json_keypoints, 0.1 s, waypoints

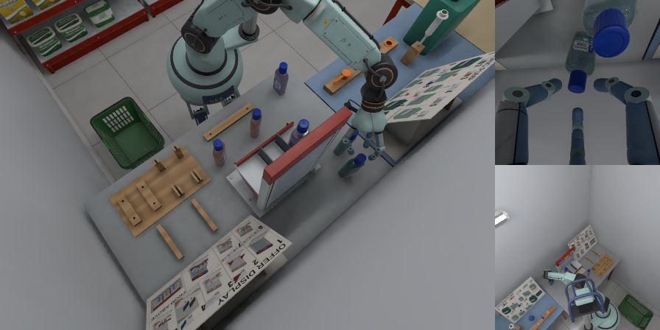R 561 290 176, 49 -11 -86, 41 90 12, 52, tips 0 -34 147, 30 17 146, -29 17 147. Base. Camera 726 -189 975, -31 15 -94, 41 91 1
{"arm": {"points": [501.9, 302.9, 279.6, 546.3, 257.8, 171.5, 575.7, 322.6, 180.3], "thumb": [0.0, -33.6, 146.9], "index": [29.7, 17.3, 146.4], "middle": [-29.0, 17.0, 146.8]}, "base": [0.0, 0.0, 0.000]}

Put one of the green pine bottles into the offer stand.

{"arm": {"points": [513.0, 303.3, 259.5, 559.0, 261.4, 151.9, 585.4, 319.8, 159.8], "thumb": [0.0, -29.6, 146.9], "index": [25.7, 15.3, 146.4], "middle": [-26.0, 15.0, 146.8]}, "base": [-0.1, 0.0, 0.000]}
